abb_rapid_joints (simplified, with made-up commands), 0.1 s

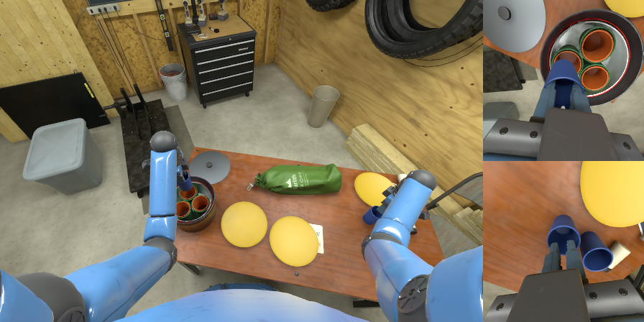R joints 45 28 65 0 -92 -79, 445 -584 122, 0 0 -100, 55 -84 0, 13. L joints 3 17 100 0 -113 -88, 534 237 225, 6 0 -100, -99 -9 -6, 26. Torso joints 784. Base. Head 0 54. Camera 103 0 927, 59 0 -81, 0 -100 0
T_ROB_R: MoveAbsJ [45.2,27.6,64.5,-0.1,-92.2,-78.5], v10, fine, tool0;
T_ROB_R: g_MoveTo 13.0;
T_ROB_L: MoveAbsJ [2.8,16.8,99.9,0.1,-113.2,-87.7], v10, fine, tool0;
T_ROB_L: g_MoveTo 26.3;
Set_torso [784.0];
Set_base [0.0,0.0,0.0];
Set_head [0.0,54.0];

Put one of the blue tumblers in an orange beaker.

T_ROB_R: MoveAbsJ [45.1,27.7,62.6,-0.1,-90.4,-78.5], v80, fine, tool0;
T_ROB_L: MoveAbsJ [3.0,17.0,95.3,0.6,-111.3,-87.7], v200, fine, tool0;
T_ROB_L: g_MoveTo 28.9;
